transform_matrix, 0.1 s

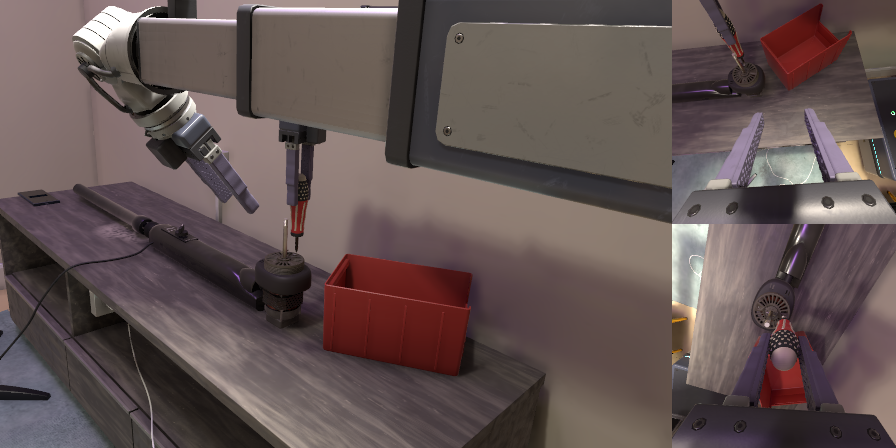R 803 -167 241, -1 0 -100, 29 -96 0, 33. L 700 40 294, -1 -63 -78, -100 1 0, 50. Camera 133 440 493, 65 -69 -32, -71 -70 6
right matrix: 0.957 0.292 -0.006 0.803 0.292 -0.957 -0.003 -0.167 -0.007 0.001 -1.000 0.241; gripper: 0.033
left matrix: -0.002 -1.000 -0.007 0.700 -0.777 0.006 -0.629 0.040 0.629 0.004 -0.777 0.294; gripper: 0.050

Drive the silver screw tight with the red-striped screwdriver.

right matrix: 0.713 0.701 -0.004 0.803 0.701 -0.713 0.000 -0.167 -0.003 -0.003 -1.000 0.241; gripper: 0.001
left matrix: -0.003 -1.000 -0.006 0.700 -0.779 0.006 -0.627 0.040 0.627 0.003 -0.779 0.294
